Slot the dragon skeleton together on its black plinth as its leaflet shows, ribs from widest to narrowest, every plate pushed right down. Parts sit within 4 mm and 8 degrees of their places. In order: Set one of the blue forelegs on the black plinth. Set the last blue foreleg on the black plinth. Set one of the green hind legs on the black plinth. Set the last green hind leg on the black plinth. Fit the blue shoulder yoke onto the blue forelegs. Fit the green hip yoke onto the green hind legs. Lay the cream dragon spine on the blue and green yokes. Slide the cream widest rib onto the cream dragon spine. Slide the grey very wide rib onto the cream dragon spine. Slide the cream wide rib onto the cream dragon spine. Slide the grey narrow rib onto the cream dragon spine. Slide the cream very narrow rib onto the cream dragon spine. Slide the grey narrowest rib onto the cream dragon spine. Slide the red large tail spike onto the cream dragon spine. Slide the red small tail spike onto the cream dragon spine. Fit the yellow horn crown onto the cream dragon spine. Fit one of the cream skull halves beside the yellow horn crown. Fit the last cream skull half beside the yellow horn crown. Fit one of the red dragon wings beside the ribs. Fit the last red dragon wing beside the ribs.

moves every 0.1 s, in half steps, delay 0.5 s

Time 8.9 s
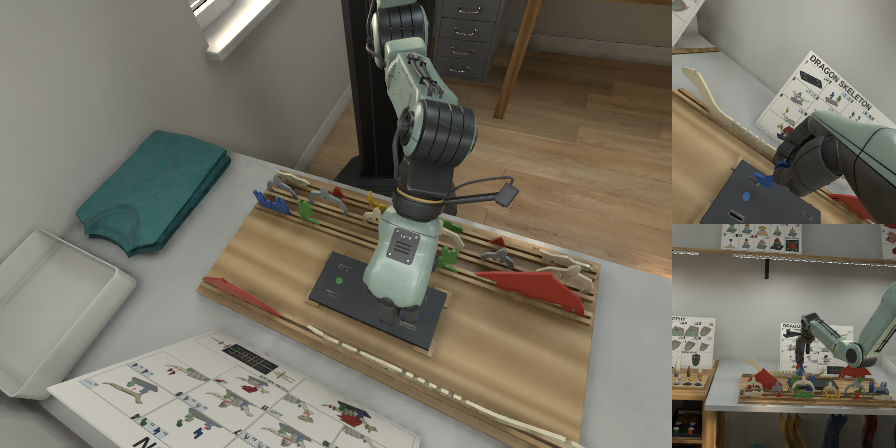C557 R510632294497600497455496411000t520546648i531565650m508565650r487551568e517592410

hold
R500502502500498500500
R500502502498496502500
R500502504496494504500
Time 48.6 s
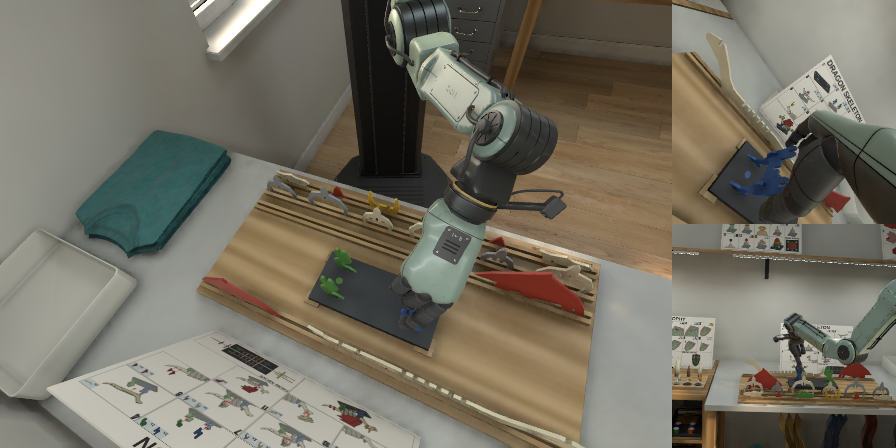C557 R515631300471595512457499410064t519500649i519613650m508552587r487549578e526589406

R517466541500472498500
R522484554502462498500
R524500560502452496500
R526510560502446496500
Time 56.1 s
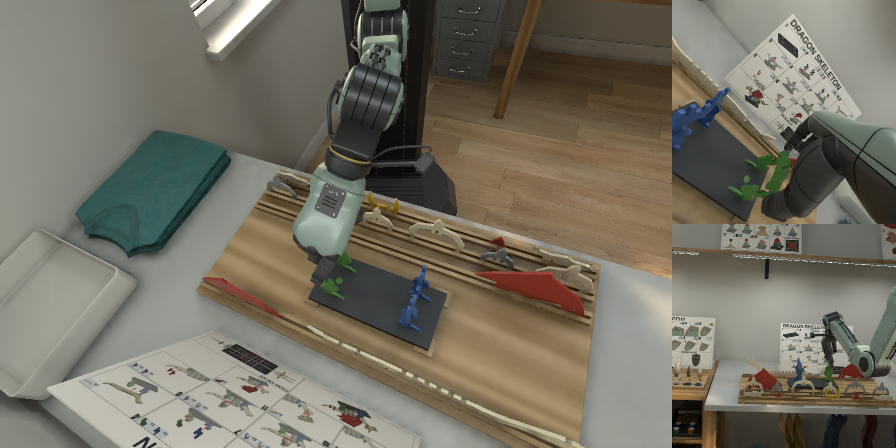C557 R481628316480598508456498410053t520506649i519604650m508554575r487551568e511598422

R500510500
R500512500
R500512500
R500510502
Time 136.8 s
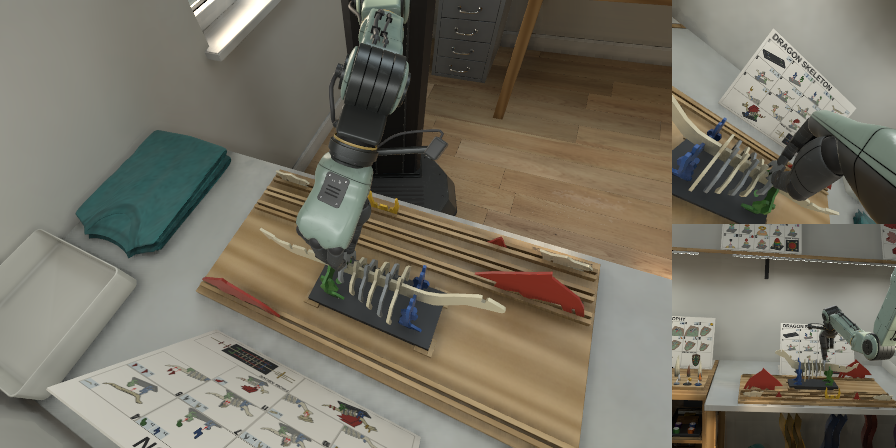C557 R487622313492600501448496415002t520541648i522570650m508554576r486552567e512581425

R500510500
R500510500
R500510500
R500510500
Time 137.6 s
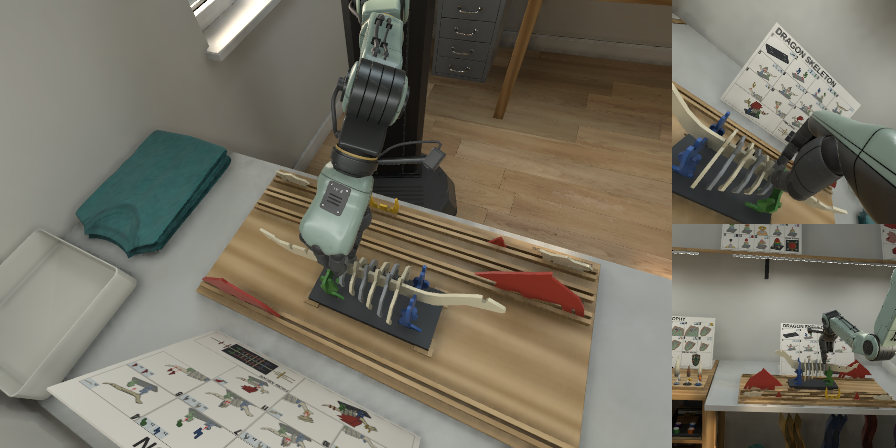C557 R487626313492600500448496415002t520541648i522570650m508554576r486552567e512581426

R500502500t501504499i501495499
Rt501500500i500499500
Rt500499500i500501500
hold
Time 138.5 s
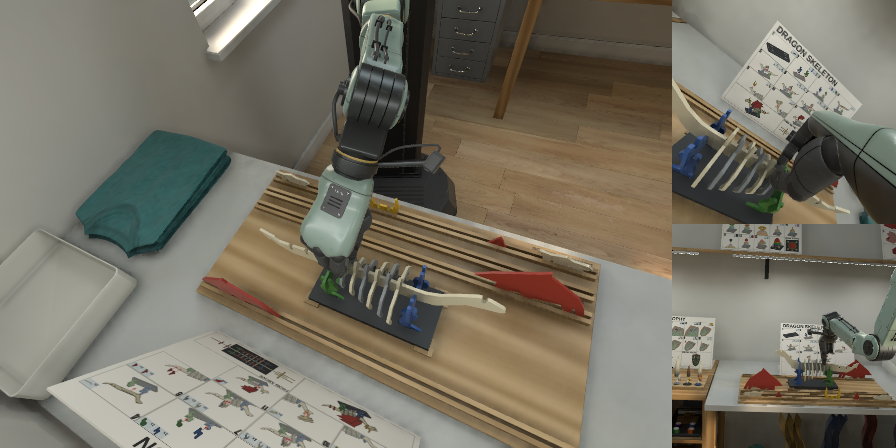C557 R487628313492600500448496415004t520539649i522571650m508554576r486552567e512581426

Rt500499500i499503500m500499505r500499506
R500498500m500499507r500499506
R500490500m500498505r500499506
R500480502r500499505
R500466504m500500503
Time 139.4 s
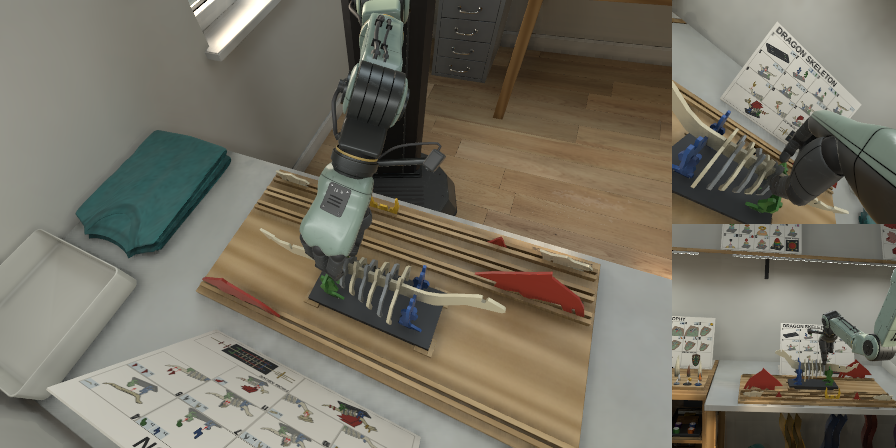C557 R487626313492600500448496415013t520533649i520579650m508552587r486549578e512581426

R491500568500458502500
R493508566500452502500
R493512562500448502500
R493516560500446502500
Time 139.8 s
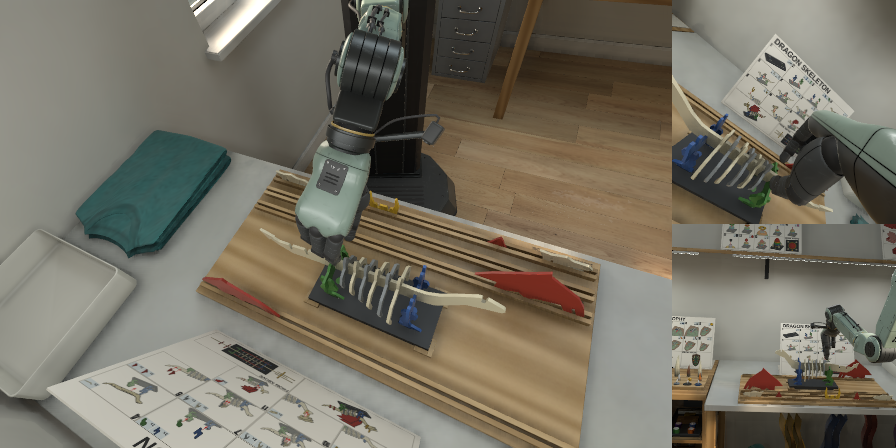C557 R486618318491600499454495412013t520533649i520579650m508552589r486549580e512582429

R491518560500446500500
R491520560500446500500
R491522560500446502500
R491526560500444502500
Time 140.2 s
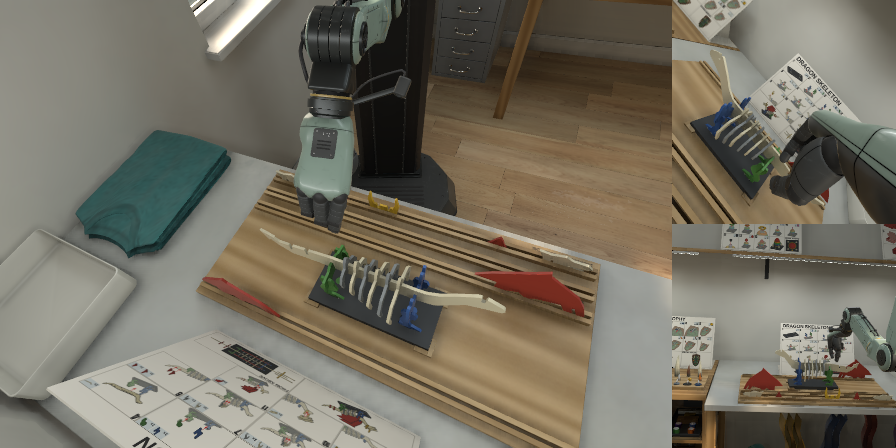C557 R485619332490599496485494401013t520533649i520579650m508552589r486549580e511586443

R493528560502442502500
R493532560502442502500
R491534560502442500500
R492538558502448500500
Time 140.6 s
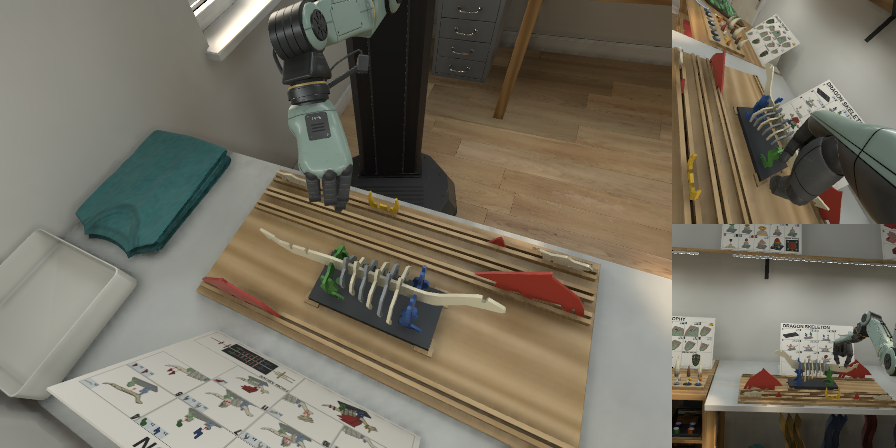C557 R483622345491599491526493404013t520533649i520579650m508552589r486549580e511588453

R492542552502456500500
R495546544502466500500
R495548534502476500500
R497542520502488500500
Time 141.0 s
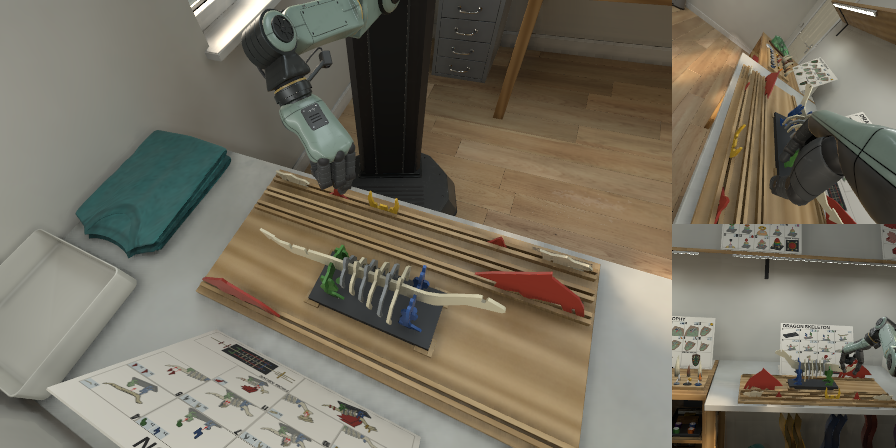C557 R482628358494599486565494424013t520533649i520579650m508552589r486549580e510588455

R499530508502496502500
R500518502
R500508500502500500500
hold
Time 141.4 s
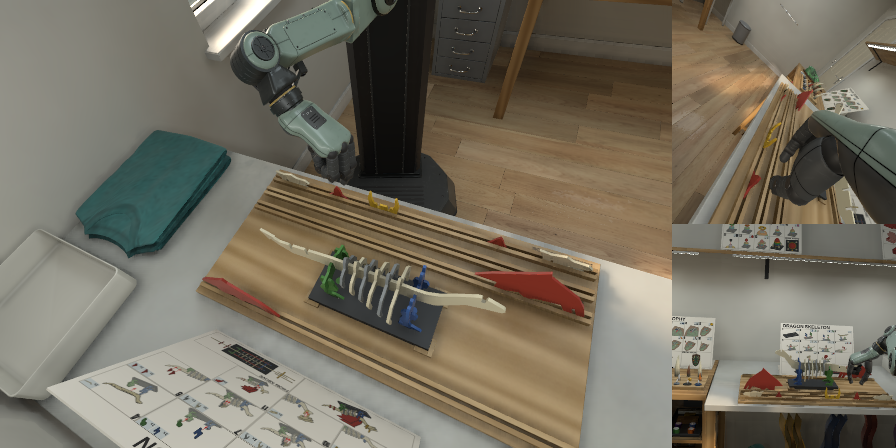C557 R480638369498599484585494448013t520533649i520579650m508552589r486549580e508588455

hold
R498504500
R498510500
R498518500
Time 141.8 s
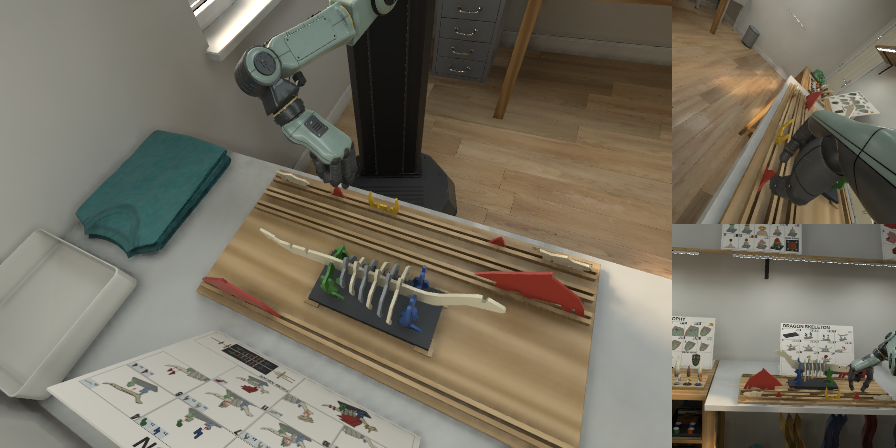C557 R480644371497599485587495451013t520533649i520579650m508552589r486549580e508588455

R500524500
R500524500
R500520500t500501500i501497500
R500514500t500504500i501494500
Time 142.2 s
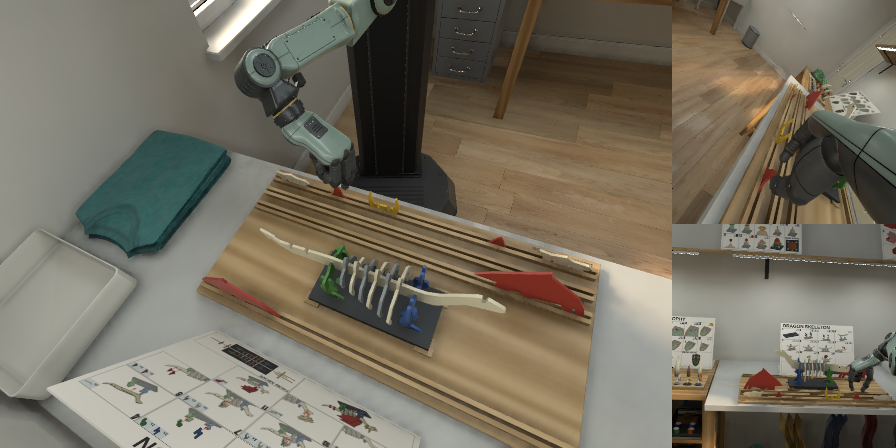C557 R480644371498599485587495451013t520533649i520579650m508552589r486549580e508588455

R500508500i501494500
Rt499504500i500494500
R500500500t499504500i500494500
Rt500504500i501494500
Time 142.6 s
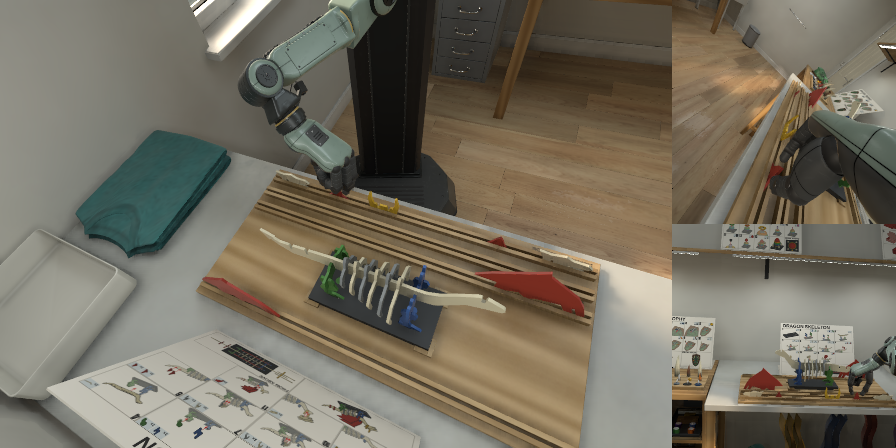C557 R480649370498599486587495451013t520534649i520579650m508552589r486549580e508588454

Rt500499500i500498499
Rt501503499i501495498r500500499
Rt501508498i501491497m500500497r500500496
Rt501510497m500500496
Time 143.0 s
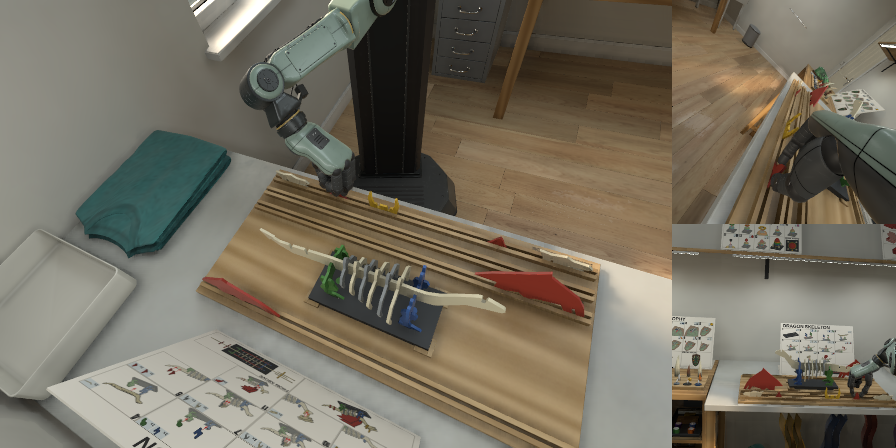C557 R480651370498599486587495451005t519538649i521572651m508552589r486549580e508588454

Ri501491497r500500496
Rm500500496r500500497
R500490500m500500496r500500497
R500478500t501509498m500500496r500501497
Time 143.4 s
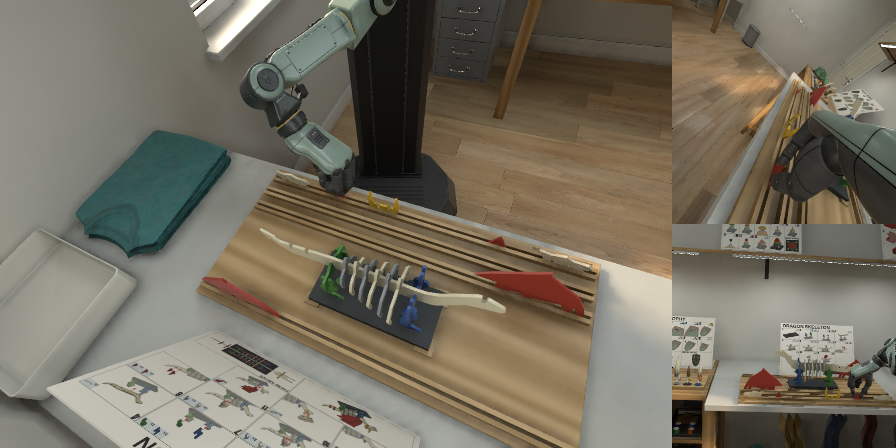C557 R480651370498599485587495451004t519538649i521569650m508552589r486549579e508588454

R500462498500502500500m500500496r500501497
R498448494500506500500
R495438482500518500500m500500496r500501497
R494438469502532500500
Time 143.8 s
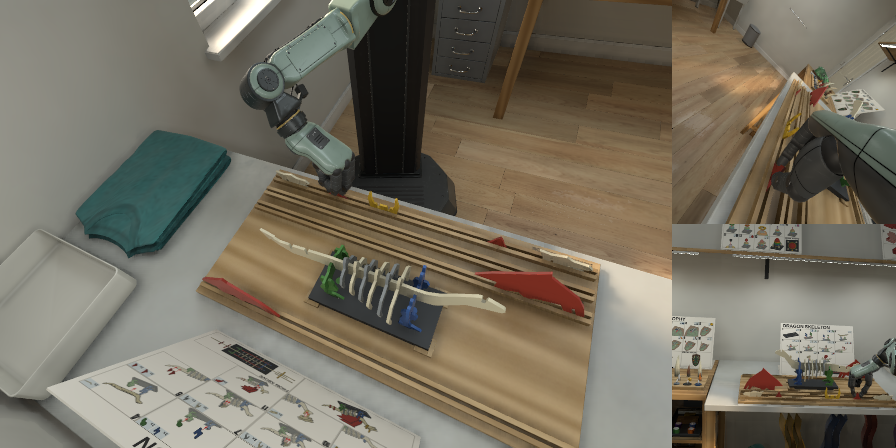C557 R480651370498599486587495451003t519539648i522569650m508553584r486549574e508588454

R493440461502544500500
R491444453500554500500i501492498m500501498r500501498
R490450449498558500500
R488454445498560500500
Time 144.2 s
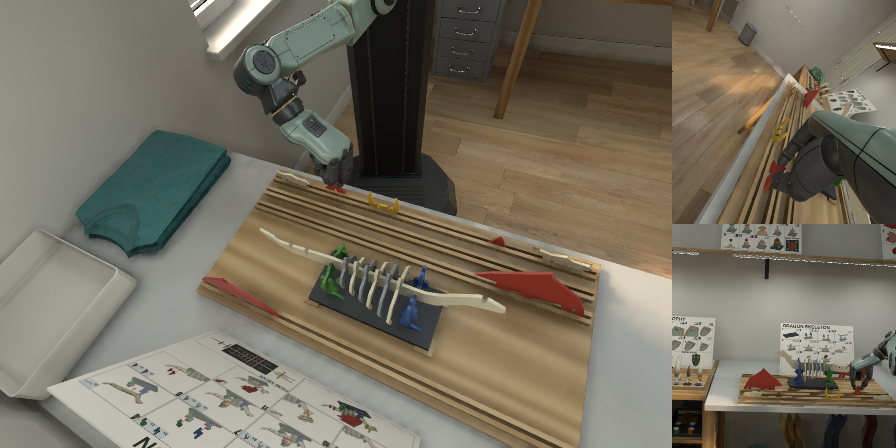C557 R479641369497599485585495447003t519539648i522569650m508553580r486550571e508588455

R488456441498562500500
R489460439500562500500
R487464437500560502500
R485468433498560502500
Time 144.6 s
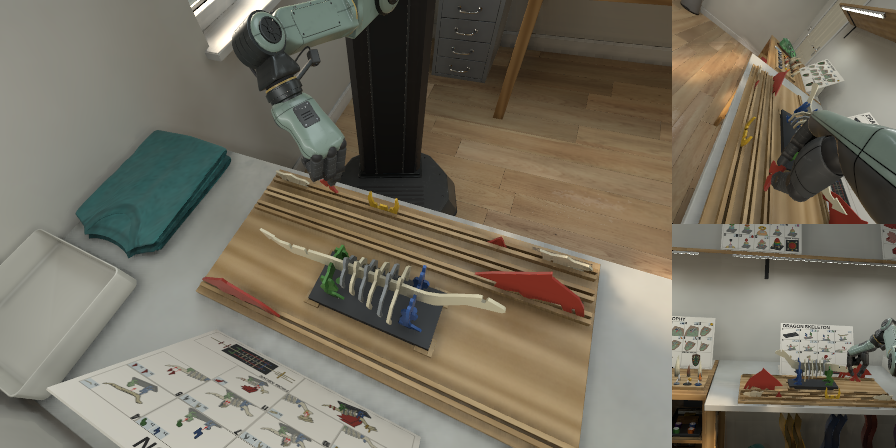C557 R477628360492599489560496420003t519539648i521569650m508553576r486551568e509588456

R485474431498560502500
R483480431500560502500
R483490429500556502500
R483502431500548502500
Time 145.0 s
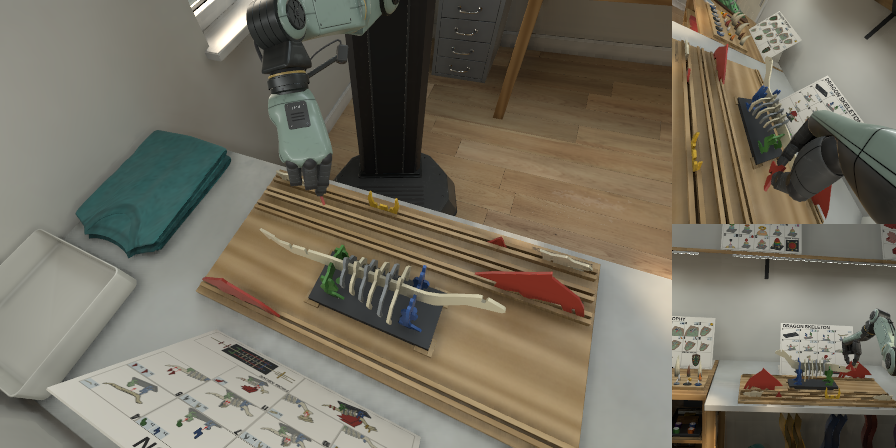C557 R475619347488599494518496402003t519539648i521569651m508554576r486551567e510588453

R488522445500536502500
R493536463500524502500
R495536484
R498526498500502502500
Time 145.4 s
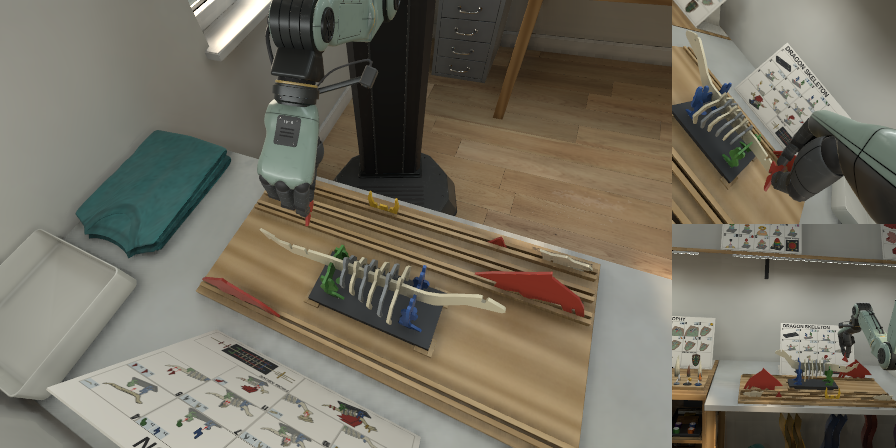C557 R471613332487599500472496404003t519539648i521569651m508554576r486551567e508586442

R500514502
hold
hold
hold
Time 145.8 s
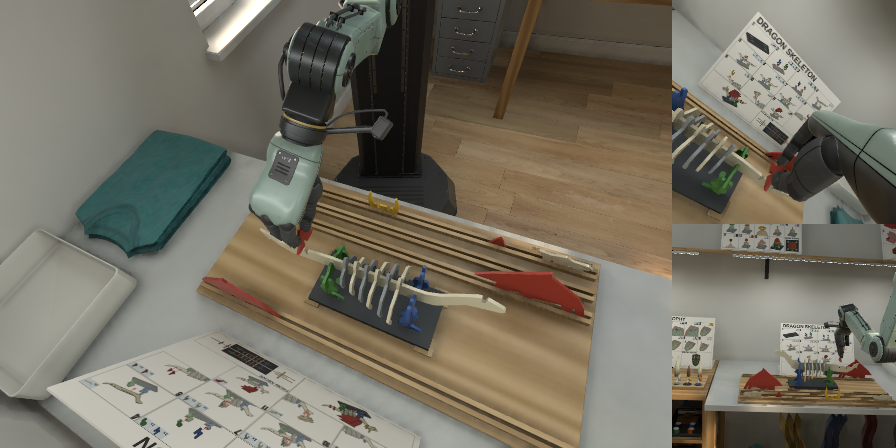C557 R469618322487599504450497414003t519539648i521569651m508554576r486551567e507582430

R500502500496500502500
R500506502494500504500
R500508502
R500508500
R500510500
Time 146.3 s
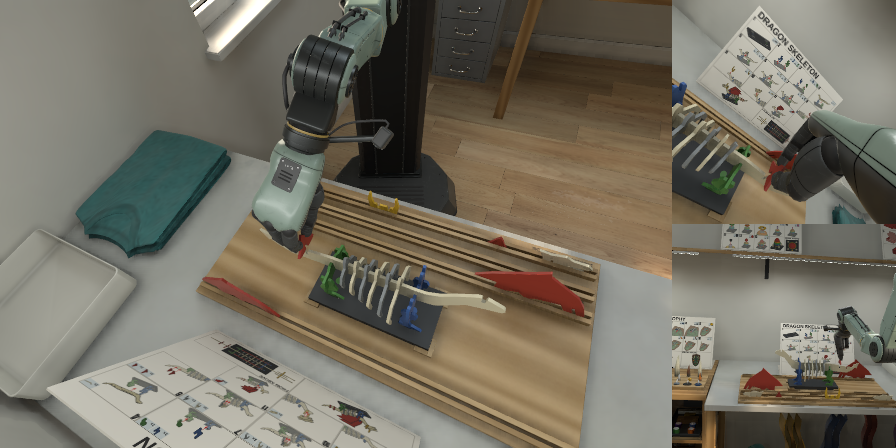C557 R469621322486599504450496414003t519539648i521569651m508554576r486551567e507582430

R500512500
R500510500
R500508500
R500508500
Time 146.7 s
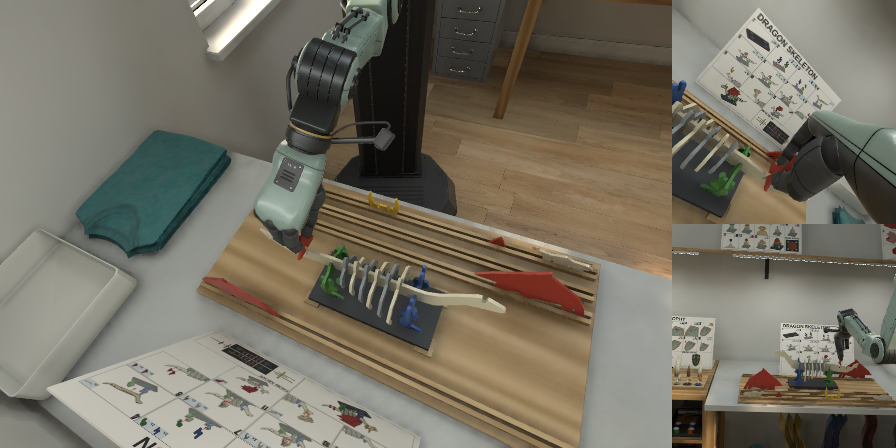C557 R468622322485599501450493414003t519539648i521569651m508554576r486551567e508583432

R500510500
R500510500
R500510500
R500508500
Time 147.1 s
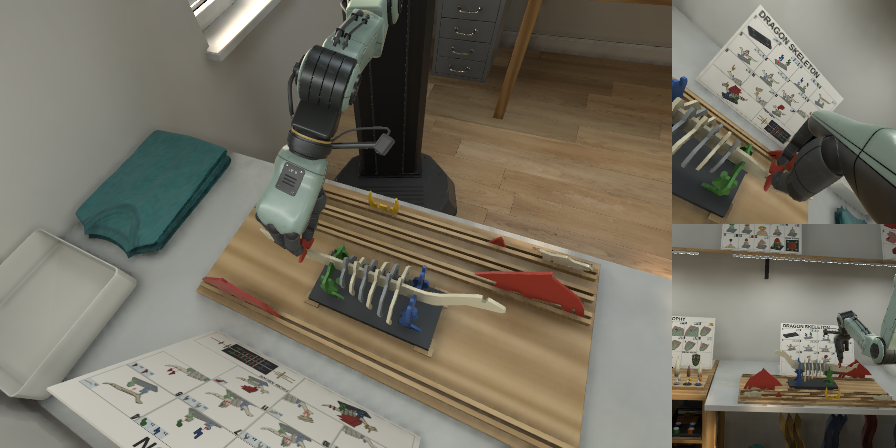C557 R468624322485599501450493414003t519539648i521569651m508554576r486551567e508583432

R500508500
hold
hold
hold
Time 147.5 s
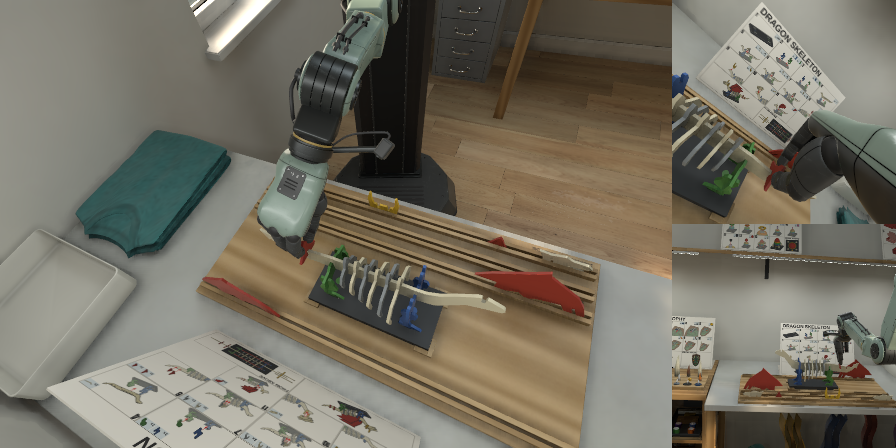C557 R468626322485599501450493414003t519539648i521569651m508554576r486551567e508583432

R500502502
R500506502
R500510500
R500510500
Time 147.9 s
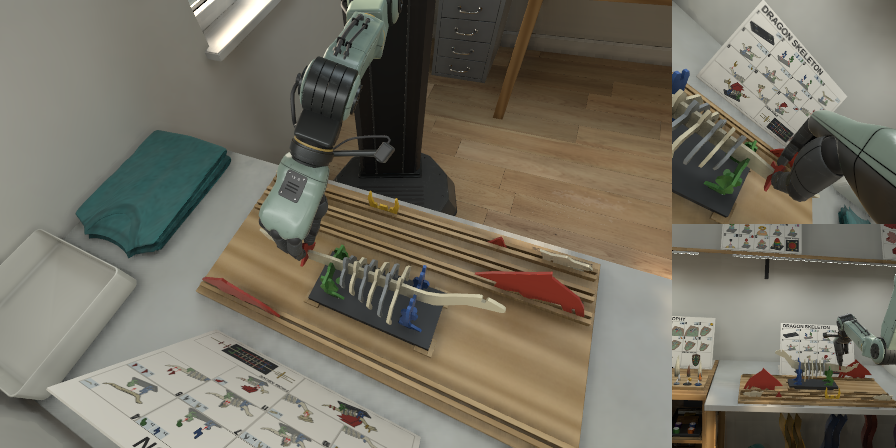C557 R468628322485599501450493414003t519539648i521569651m508554576r486551567e508583433

R500506500
hold
hold
hold
Rt501504499i501495499
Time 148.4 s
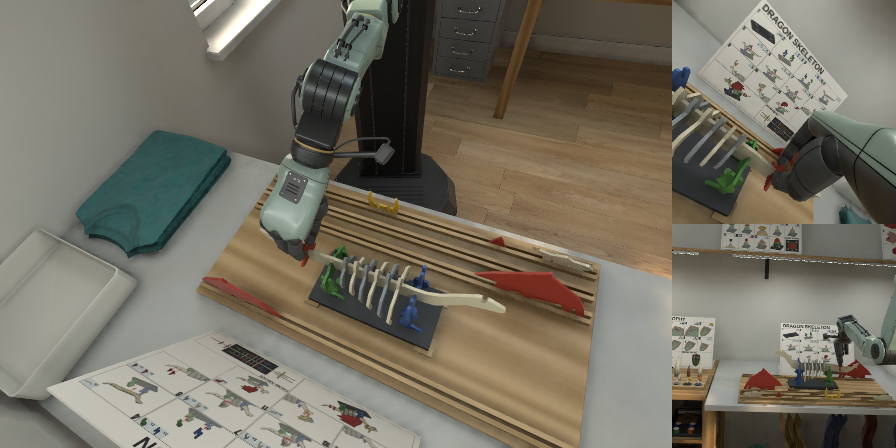C557 R468629322485599501450493414003t519539648i521569651m508554576r486551567e508583433

R500500500t500499500i500499500
Ri500501500
hold
Rt500499500i500501500
Ri500501500
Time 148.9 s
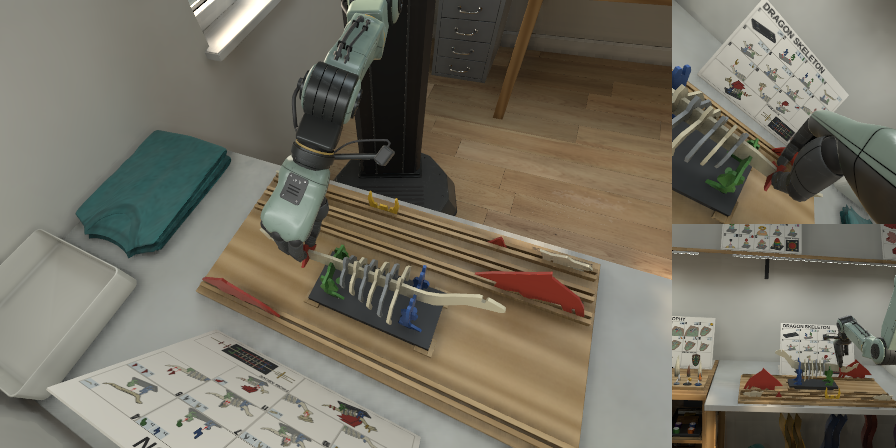C557 R468630322485599501450493414003t519539648i521569651m508554576r486551567e508583433

Rt500495500i499505499m500500501r500500501
Rt500493500i498511499m500500502r500498506
Ri499508499m500499508r500499506
Rt500498500m500499506r500499506
R500494498t500501500m500497506r500499506
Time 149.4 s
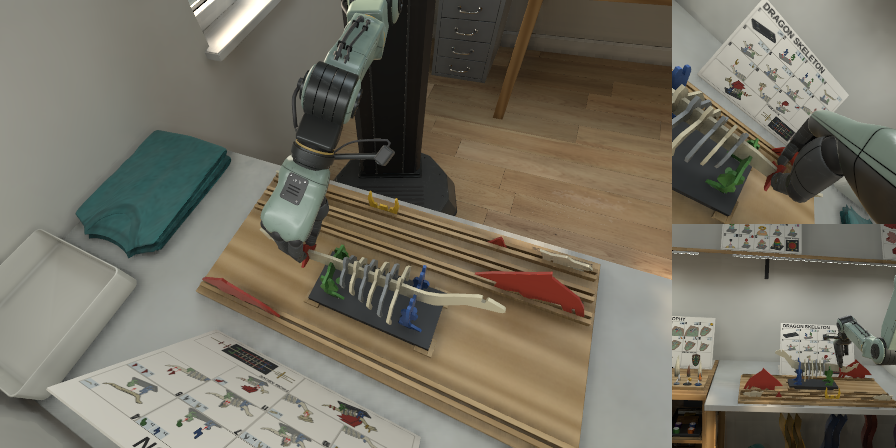C557 R468630322485599501450493414006t519537649i521571651m508554576r486551567e508583433

R500486498t501502500i500499500m500498505r500499506
R502472500500498500500t501501500i500500501r500499504
R508458503
R526454504500494500500m500501502r500500501
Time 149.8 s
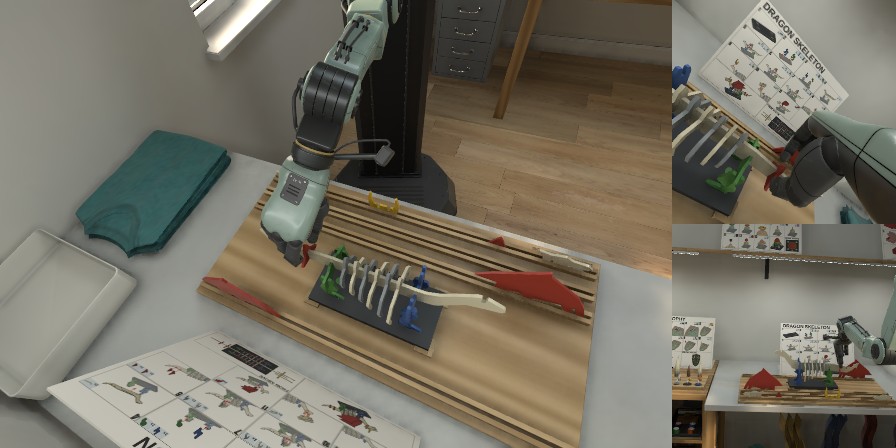C557 R468630322485599501450493414016t519531649i520580650m508553581r486550573e508583433

R556462506500486500500
R582476508502476500500i500500499
R595488511502466500500m499501502
R603498512502456498500
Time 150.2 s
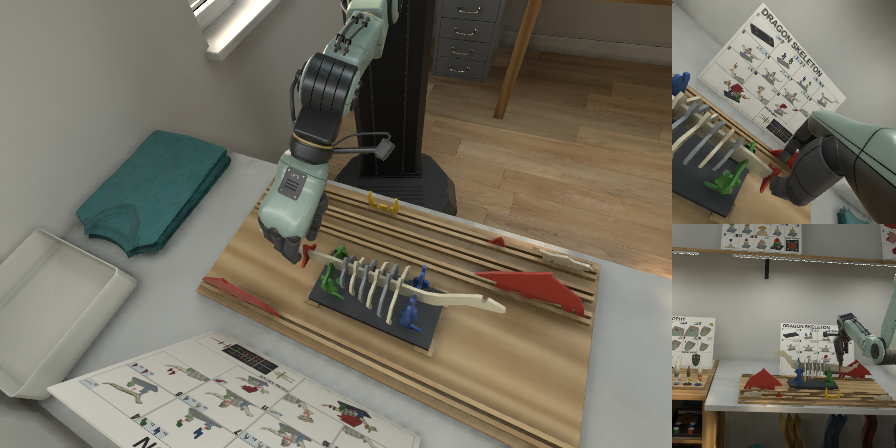C557 R469625322484599501451493413014t520532649i520580650m508550586r486549579e508583433

R605506512500448498500
R603512512500442498500
R603516512502440498500
R603520512502438498500
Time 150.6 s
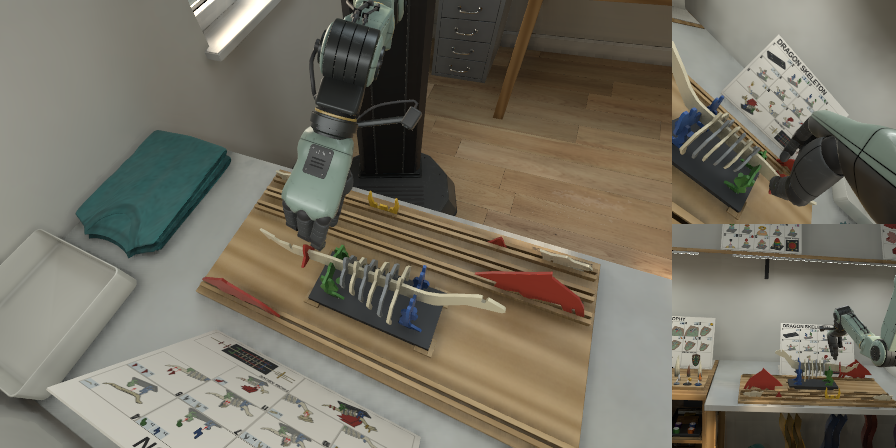C557 R482618323484599499463493407014t520532649i520580650m508551588r486549580e511584435

R603522512500438498500
R601526512500438498500
R601530512500438498500
R599534512502440498500
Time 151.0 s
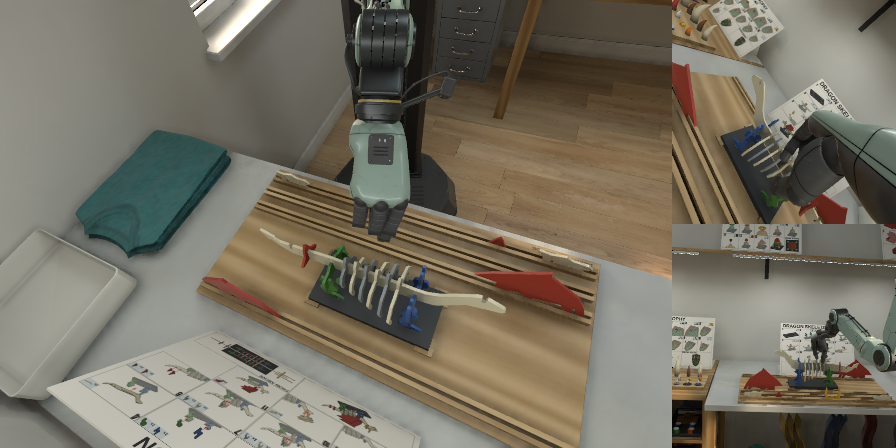C557 R505619326485599493503494400015t520532649i521581650m508552589r486549580e514586442

R598538509502444498500
R594544509500448496500
R588550509500456496500
R572552507500468498500
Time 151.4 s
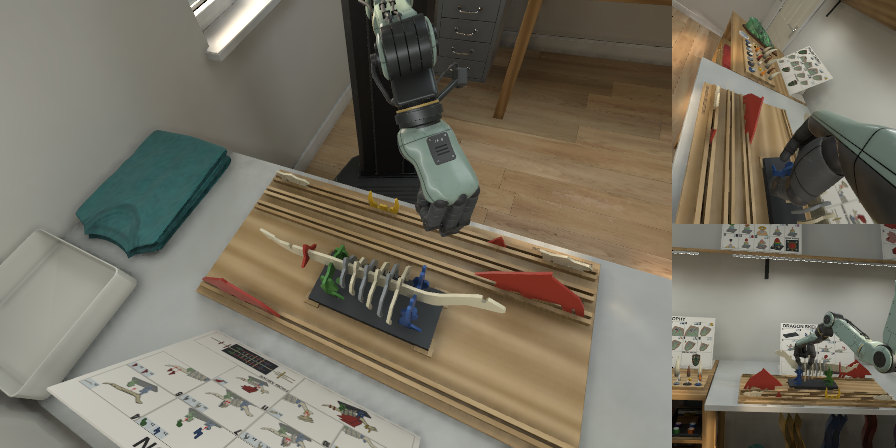C557 R528625328489599488548495412015t520532649i521581650m508552589r486549580e515586444

R550550506500478498500
R528544504500488498500
R510532501500496498500
R502520500
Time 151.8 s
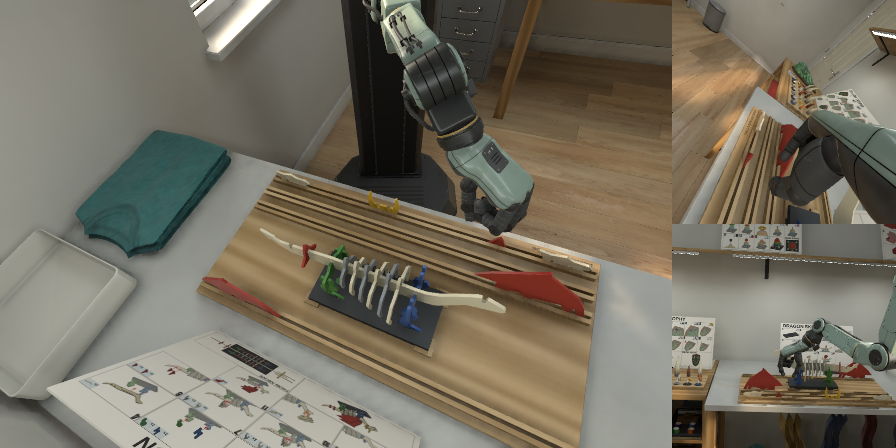C557 R550634331495599485579495439015t520532649i521581650m508552589r486549580e517586440

hold
hold
hold
R498506500
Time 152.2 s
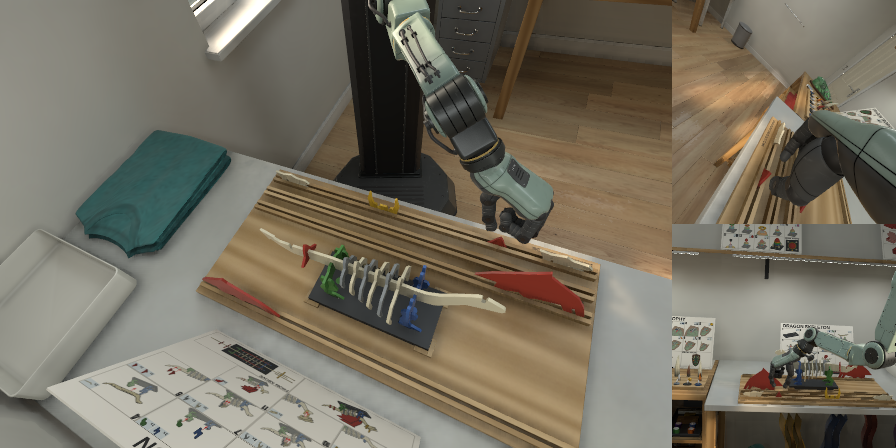C557 R559644332497599485587495451015t520532649i521581650m508552590r486549580e519585436

R498512500
R498518500
R500522502500498500500
R500522502
R500520500500500500500t500501500
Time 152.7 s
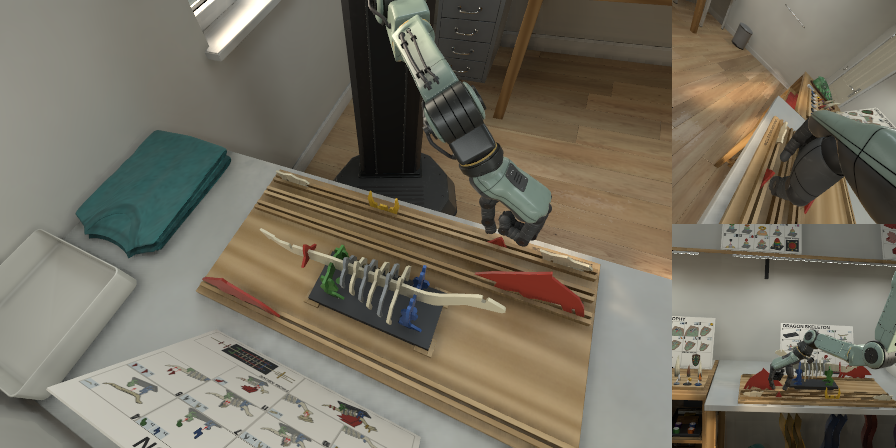C557 R560645332498599485587495451015t520532649i521581650m508552590r486549580e519584436

R500512500t500504500i500497500
R500508500
Rt500504500i500496500
Rt499504500i500496500
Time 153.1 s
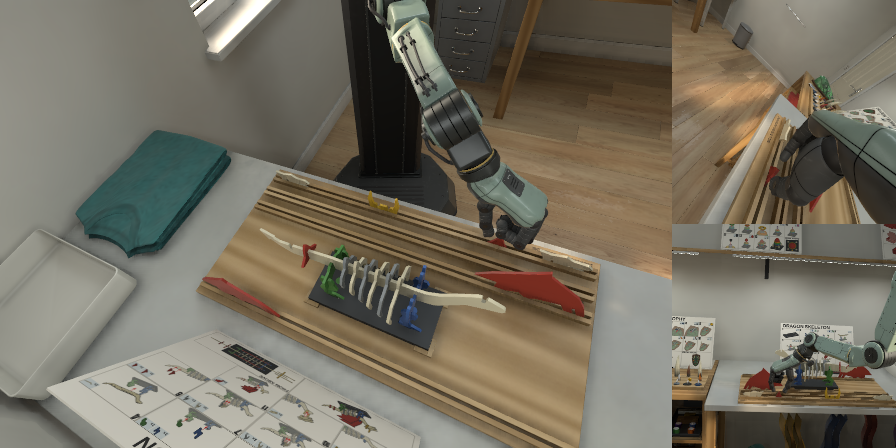C557 R559649332498599485587495451015t520532649i521581650m508552590r486549580e519584435

Ri500496500
Rt499504500i500496500
Rt500504500i500496500
Rt500504500i500496500
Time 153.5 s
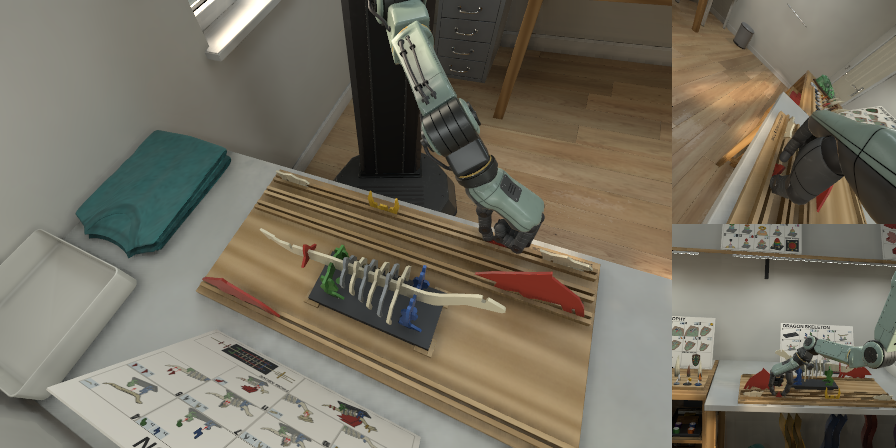C557 R559652332498599485587495451011t520535649i521579650m508552589r486549580e520584435

Rt500501500i500499500
Rt501504498i501495498m500500498r500500498
R500500500t501508497i501492497m500500496r500500496
R500490500
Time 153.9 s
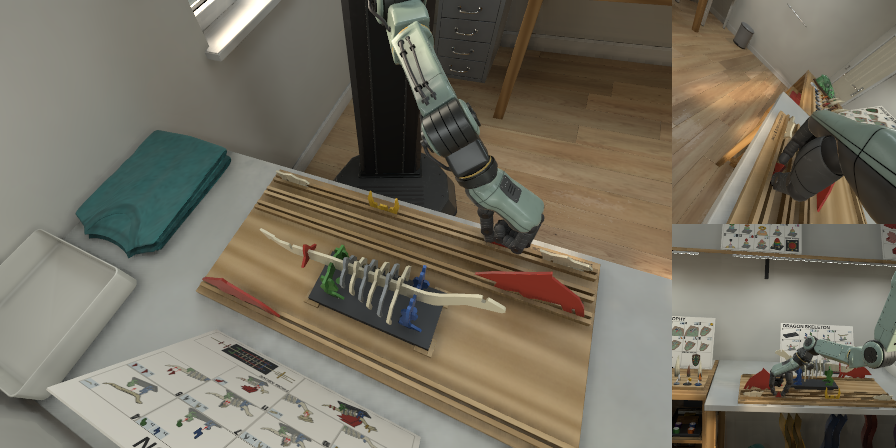C557 R559652332498599485587495451005t519539649i521574650m508552589r486549580e520584435

R500478500t501509498m500500496r500500496
R498460500500502500500t501508498m500500496r500500497
R492442501500504500500r500500497
R476426498500510500500m500500496r500501497
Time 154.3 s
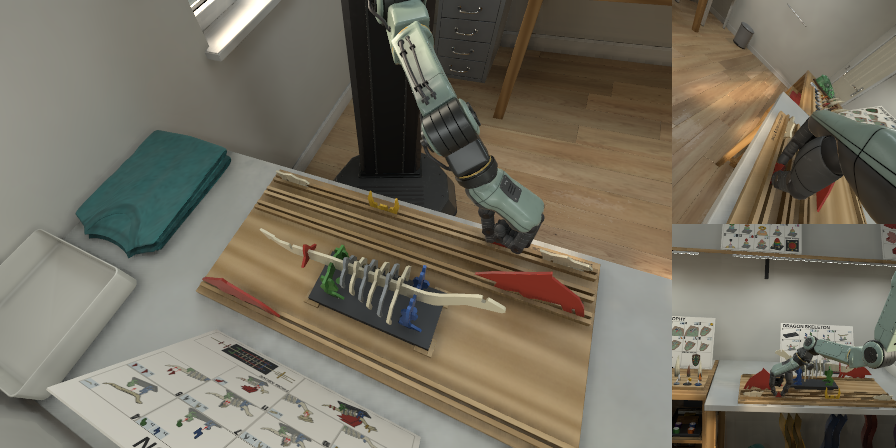C557 R559652332498599485587495451002t519541648i521572650m508552589r486549579e519584435

R460418497500516500500
R440420495502524500500m500500496r500501497
R424430494502530500500
R412444493500538502500m500500497r500501497
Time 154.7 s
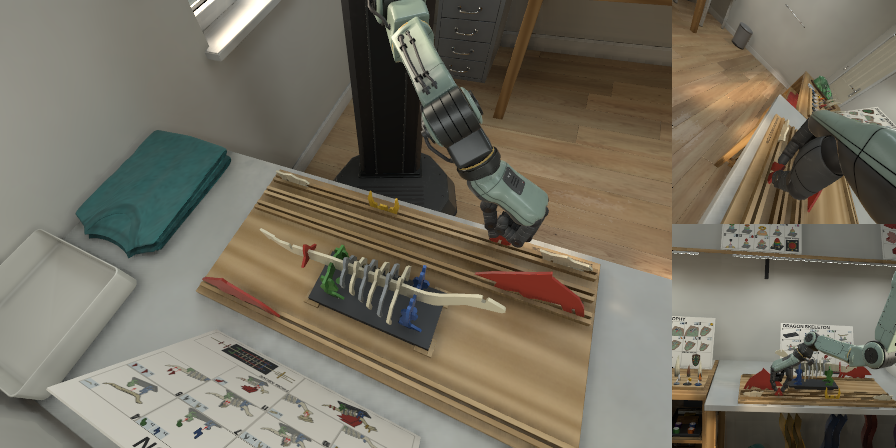C557 R559645332498599485587494450001t519542648i521572650m508552583r486549574e519584436

R406454493500546502500m500501497
R402462495502552502500
R398470494502558502500
R396476492500560502500
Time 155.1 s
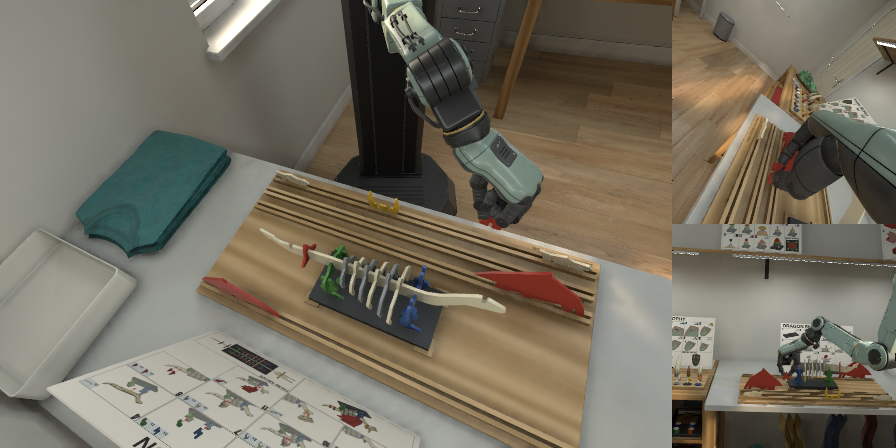C557 R548628331496599485578494438002t519542648i521572650m508553579r486550570e518585439

R396480490500560504500
R394484490500562504500
R394488492500562504500
R394494492500558504500
